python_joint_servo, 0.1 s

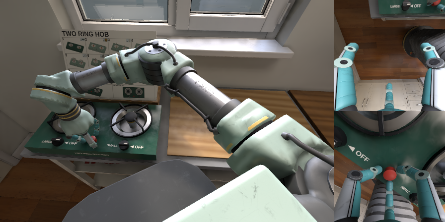R joints 93 -4 -101 79 -114 95 -21, 471 108 78, 0 0 -100, -26 -97 0, 39, tips 0 -27 147, 23 14 147, -24 14 146. L joints 125 64 -103 107 -117 129 -93, 419 370 287, 0 0 -100, 0 -100 0, 142, tips 0 82 147, 71 -41 147, -71 -41 147. Torso joints 308. Base. Head -25 49. Camera 97 -31 560, 59 -29 -75, -43 -90 0
right.servo_j([1.624, -0.071, -1.765, 1.387, -1.988, 1.659, -0.365])
right.gripper.move(0.039)
right.move_thumb(0.000, -0.027, 0.147)
right.move_index(0.023, 0.014, 0.147)
right.move_middle(-0.024, 0.014, 0.146)
left.servo_j([2.177, 1.112, -1.802, 1.859, -2.038, 2.253, -1.625])
left.gripper.move(0.142)
left.move_thumb(0.000, 0.082, 0.147)
left.move_index(0.071, -0.041, 0.147)
left.move_middle(-0.071, -0.041, 0.147)
torso.move(0.308)
base.move(0.000, 0.000, 0.000)
head.move(-0.443, 0.849)

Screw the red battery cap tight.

right.servo_j([1.631, -0.076, -1.777, 1.382, -1.974, 1.650, -0.465])
right.move_thumb(0.000, -0.028, 0.146)
right.move_index(0.024, 0.014, 0.147)
